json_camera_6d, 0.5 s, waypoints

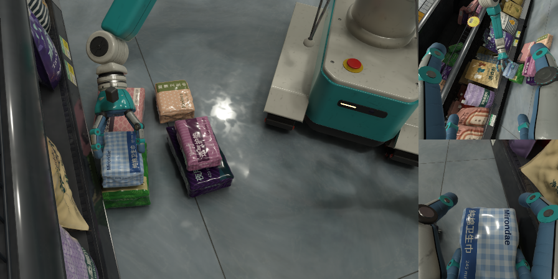R -186 23 814, 13 99 -1, -82 11 56, 102, tips 0 -57 123, 57 0 123, 0 58 123, -57 0 123. L 395 -58 605, -94 -27 20, 32 -53 78, 126, tips 0 73 123, 73 0 123, 0 -73 123, -73 0 123. Camera 835, 8 -59 -80
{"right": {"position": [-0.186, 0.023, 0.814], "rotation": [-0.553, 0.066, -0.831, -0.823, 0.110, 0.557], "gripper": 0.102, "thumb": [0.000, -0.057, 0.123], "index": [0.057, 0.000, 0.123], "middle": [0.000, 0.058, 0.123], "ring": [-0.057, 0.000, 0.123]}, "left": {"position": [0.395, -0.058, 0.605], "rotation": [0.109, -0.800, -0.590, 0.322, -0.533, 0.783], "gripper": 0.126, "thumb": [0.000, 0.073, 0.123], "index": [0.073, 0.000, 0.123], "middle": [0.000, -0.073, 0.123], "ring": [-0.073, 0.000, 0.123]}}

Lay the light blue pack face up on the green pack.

{"right": {"position": [-0.186, 0.023, 0.814], "rotation": [-0.553, 0.066, -0.830, -0.823, 0.110, 0.557], "gripper": 0.126, "thumb": [0.000, -0.080, 0.120], "index": [0.079, 0.000, 0.119], "middle": [0.000, 0.086, 0.117], "ring": [-0.087, 0.000, 0.116]}, "left": {"position": [0.395, -0.059, 0.605], "rotation": [0.109, -0.801, -0.589, 0.321, -0.533, 0.783], "gripper": 0.126, "thumb": [0.000, 0.073, 0.123], "index": [0.073, 0.000, 0.123], "middle": [0.000, -0.073, 0.123], "ring": [-0.073, 0.000, 0.123]}}
